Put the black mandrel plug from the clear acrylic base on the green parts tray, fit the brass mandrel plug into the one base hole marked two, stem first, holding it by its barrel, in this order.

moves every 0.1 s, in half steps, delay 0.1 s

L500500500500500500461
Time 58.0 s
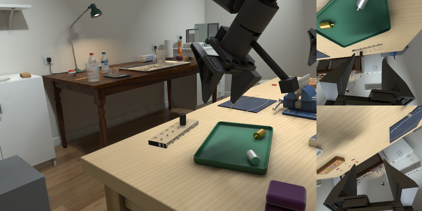C516 R638537487446570546418466454075 L530538384463584540413484454075

L491502521504500501500
L479504552513498500500
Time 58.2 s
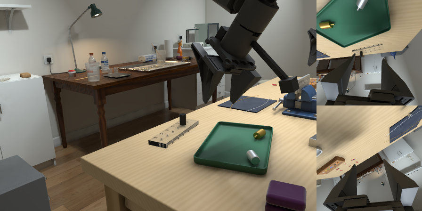C516 R638537487446570546418466454075 L530538384463584540413484454062

L463512583518498499500
L454516604523496500500
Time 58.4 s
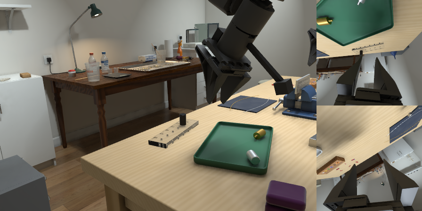C516 R638537487446570546418466454075 L528539388463583542413486453036

L450520616527496501500
L449526620530496501500
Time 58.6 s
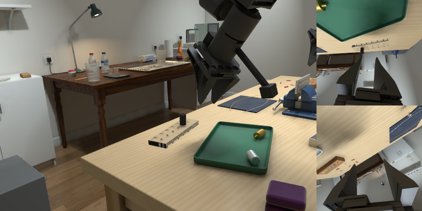C516 R638537487446570546418466454075 L524541396463580546414489451036

L453534618528496499500
L458540612527496498500
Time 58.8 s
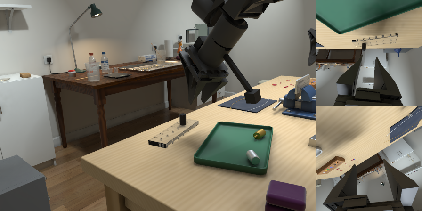C516 R638537487446570546418466454075 L520544406462576552414493449036

L469548595522496497500
L483554570518498496500
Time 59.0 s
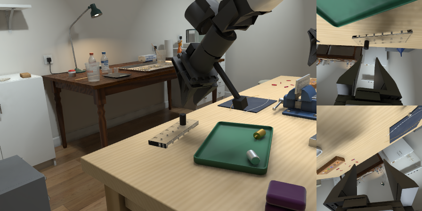C516 R638537487446570546418466454075 L516549416462572558415498447036

L493544545
L499530524
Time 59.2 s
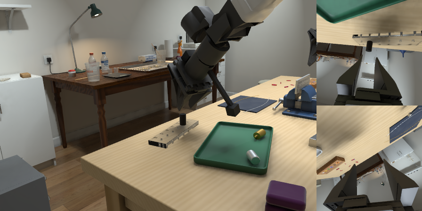C516 R638537487446570546418466454075 L515552420461570560416500446036

L505520509
hold
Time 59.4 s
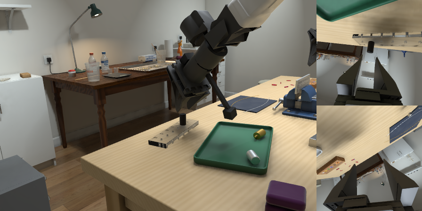C516 R638537487446570546418466454075 L514553422461569561416500446036

hold
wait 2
L501524498499498494500
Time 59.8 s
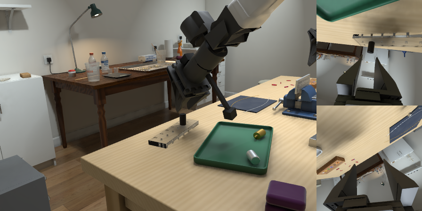C516 R638537487446570546418466454075 L514553422461569561416500446036

L497534495
L497540495
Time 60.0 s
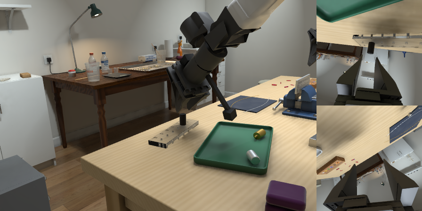C516 R638537487446570546418466454075 L514554422461569561416501446036

L499538494500498497500
L498532496
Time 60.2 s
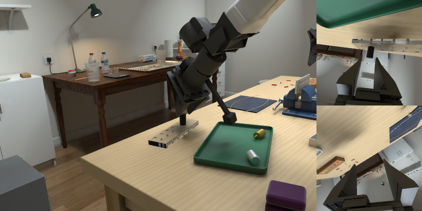C516 R638537487446570546418466454075 L514557422462570561416502445036

L500526497
hold
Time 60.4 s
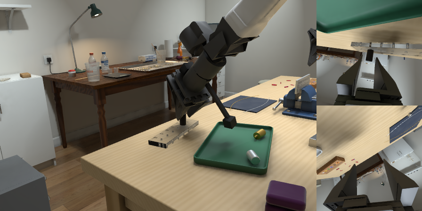C516 R638537487446570546418466454075 L513559422462569561416502445036

hold
hold
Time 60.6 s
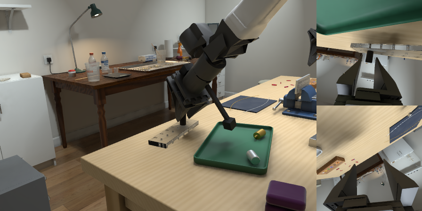C516 R638537487446570546418466454075 L513560422461569561416502445036

L501512496
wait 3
L500510497500498497480
hold
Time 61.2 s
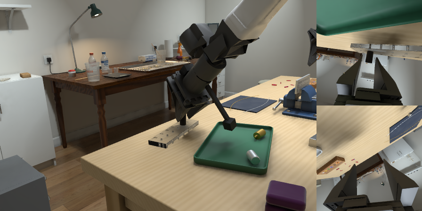C516 R638537487446570546418466454075 L513560422461569561416502445036

L500510497
hold
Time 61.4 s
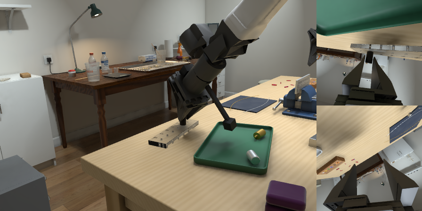C516 R638537487446570546418466454075 L514560422462569561416502445018

L500510497498500499497
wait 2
L500504497501500498500
L498498499
L498492499503500500500
L498488499
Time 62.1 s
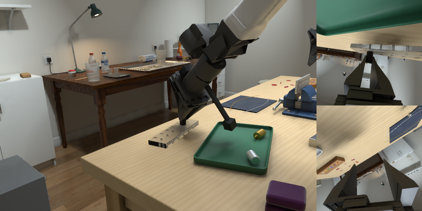C516 R638537487446570546418466454075 L513560422462569561416502445018

L496476502507500501500
L494466508509498502500
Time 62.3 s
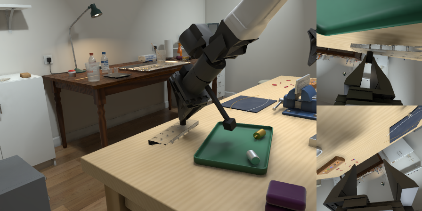C516 R638537487446570546418466454075 L513560422462569561416502445018

L494460508
L494460508509500502500
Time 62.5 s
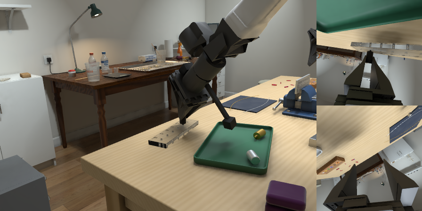C516 R638537487446570546418466454075 L514558422462569562417503445018

L494460508
L494460508
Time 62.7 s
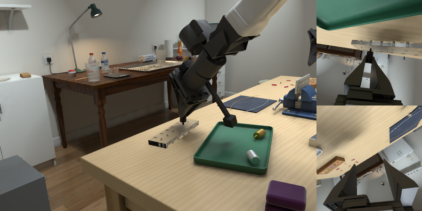C516 R638537487446570546418466454075 L514557421462568562417504445018

L493464509
hold
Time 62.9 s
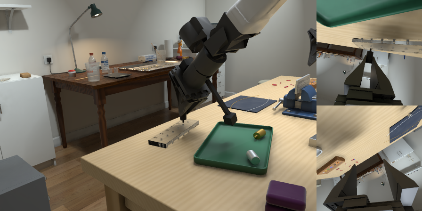C516 R638537487446570546418466454075 L514555421462568563416504445018

L494476508
hold
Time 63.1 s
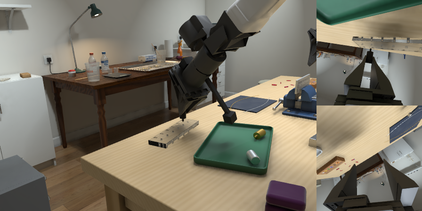C516 R638537487446570546418466454075 L513555422462568563416504445018

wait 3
L499458504496502505500
L506442499486506504500
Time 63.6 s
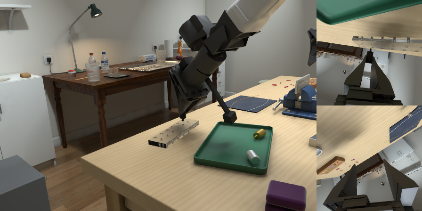C516 R638537487446570546418466454075 L514554421462569562416504445018

L513438487471512505500
L525452474459518503500
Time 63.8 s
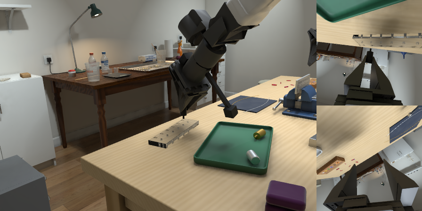C516 R638537487446570546418466454075 L514551421463572559416500446018

L536474454446524501500
L543490439436530500500
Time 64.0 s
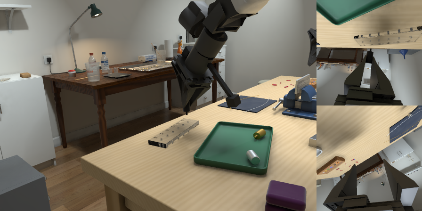C516 R638537487446570546418466454075 L517549418466579550413494452018

L542502431432534500500
L541506428429538500500
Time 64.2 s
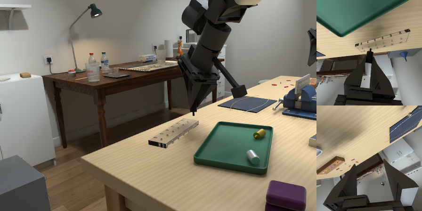C516 R638537487446570546418466454075 L521548412471588537409486462018

L537504427430540498500
L532498431430542498500
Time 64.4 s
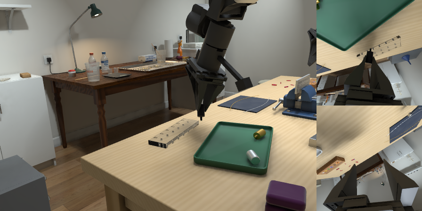C516 R638537487446570546418466454075 L525550405475595521405480476018

L526494434433544498500
L521490438434544496500
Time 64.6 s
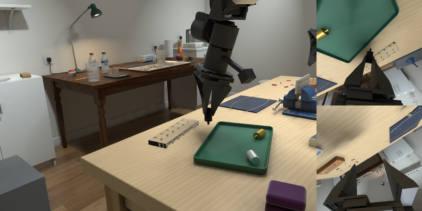C516 R638537487446570546418466454075 L528550399477597504403478492018

L517490442434546494500
L513490444435546492500
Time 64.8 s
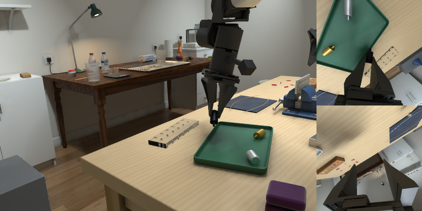C516 R638537487446570546418466454075 L530549393479597488402480509018

L511500447436546490500
L509510453441544491500
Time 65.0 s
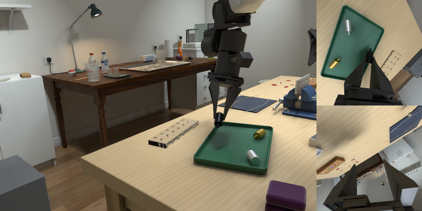C516 R638537487446570546418466454075 L532549388479594472404486525018

L504524465451538492500
L503536474462528493500
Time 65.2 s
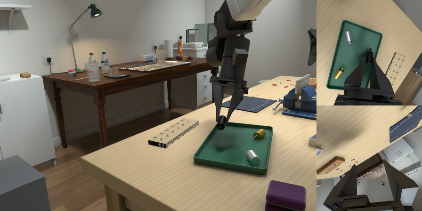C516 R638537487446570546418466454075 L532550385477589461408493538018

L502542478471520495500
L501542483480514497500
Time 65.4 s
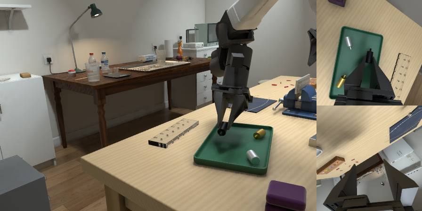C516 R638537487446570546418466454075 L533553383476586454411499545018

L500532487
L498518493492506501500
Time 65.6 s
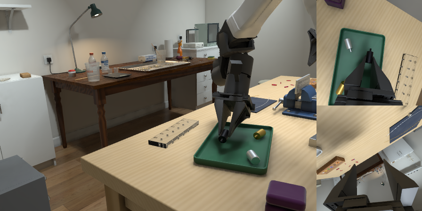C516 R638537487446570546418466454075 L533557382476584451412503548018

L498506496
hold
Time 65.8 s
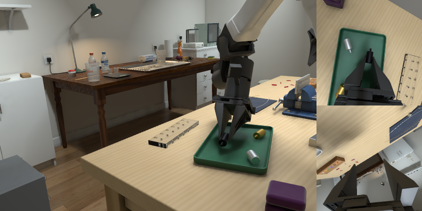C516 R638537487446570546418466454075 L533558382475583450413503549018

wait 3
L499512494
L502520494496502502500
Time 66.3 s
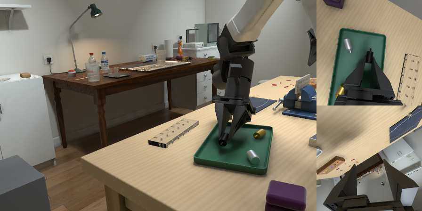C516 R638537487446570546418466454075 L533558382475583450413503549018

L502522494
L502520494
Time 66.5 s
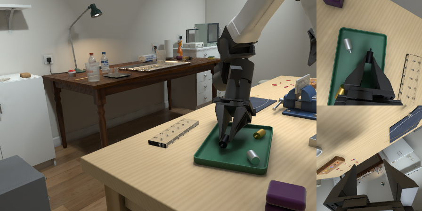C516 R638537487446570546418466454075 L533559382475583450413503549018

L501516493
L501514493
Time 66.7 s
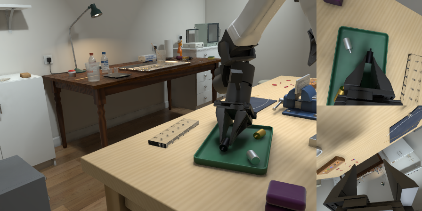C516 R638537487446570546418466454075 L533561382475583450413503549018

hold
hold
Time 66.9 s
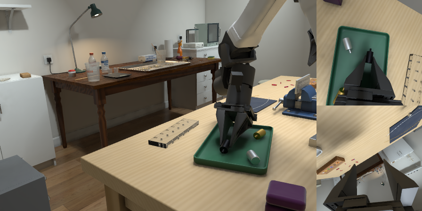C516 R638537487446570546418466454075 L533562381475583450413503549018

hold
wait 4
L500510497497500500519
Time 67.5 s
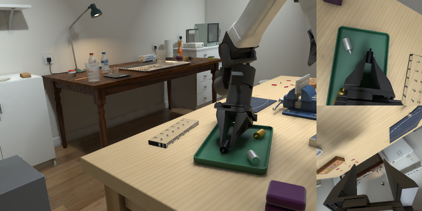C516 R638537487446570546418466454075 L533562381475583450413503549018

hold
hold
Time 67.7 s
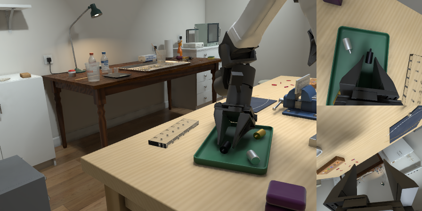C516 R638537487446570546418466454075 L533562381475582449413504549036

L501506498
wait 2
L503490505502498501500
L509474515504498501500
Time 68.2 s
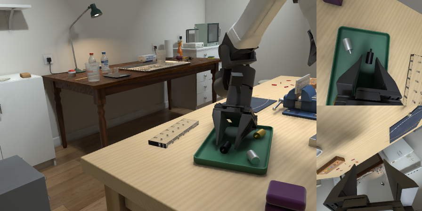C516 R638537487446570546418466454075 L534562381475582449413504549037

L520460523504496498500
L534454534504494498500
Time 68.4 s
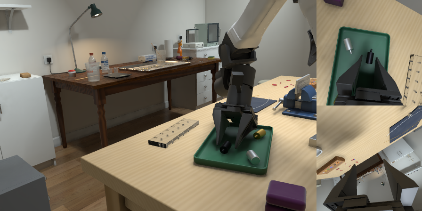C516 R638537487446570546418466454075 L534561381475582448413504549037

L556456549503490500500
L577464561503486500500
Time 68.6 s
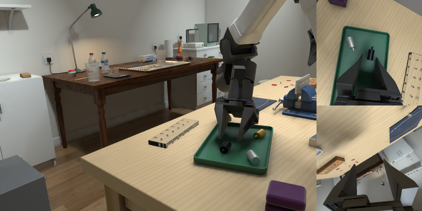C516 R638537487446570546418466454075 L536558383476583449412505548037

L593484566503484500500
L599504562502484501500
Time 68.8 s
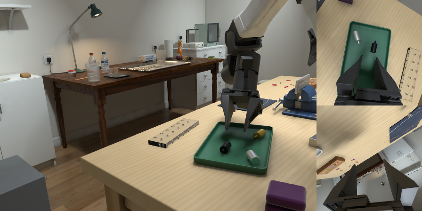C516 R638537487446570546418466454075 L542554388478583449411503545037

L587520548499486502500
L566526532497490500500
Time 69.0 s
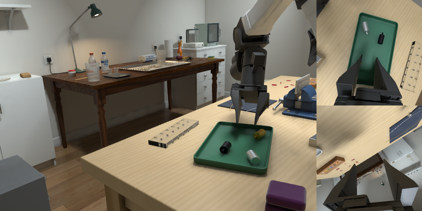C516 R638537487446570546418466454075 L550554394480584449409502540037

L543522516
hold
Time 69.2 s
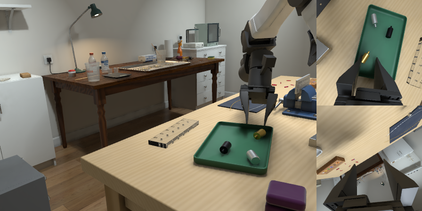C516 R638537487446570546418466454075 L556556397481584449407502537037

hold
L505502504498498499500
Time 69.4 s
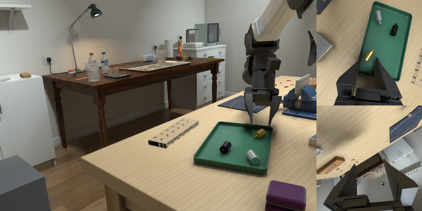C516 R638537487446570546418466454075 L558557398482583448407502537037

hold
hold
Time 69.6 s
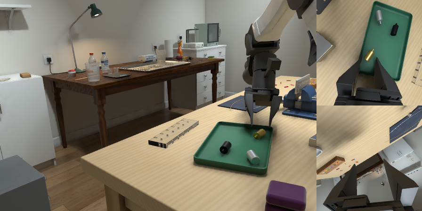C516 R638537487446570546418466454075 L558557398482583448407502537037

hold
L499518494496496499500
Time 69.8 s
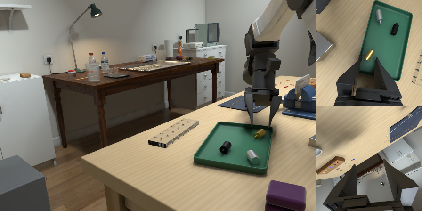C516 R638537487446570546418466454075 L558557398482583448407502537037

L496534489494494501500
L499540489496494499500
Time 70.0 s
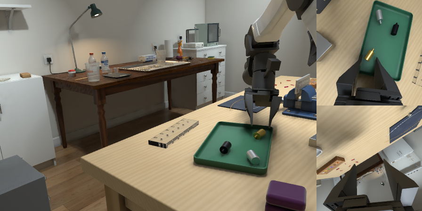C516 R638537487446570546418466454075 L558558398482583447407503536037

L499534489
L499524492
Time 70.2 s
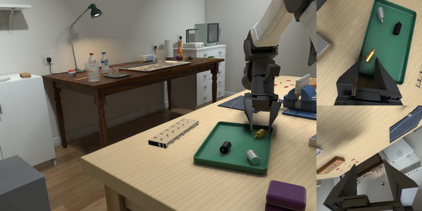C516 R638537487446570546418466454075 L558561397483583447406503535037

hold
hold
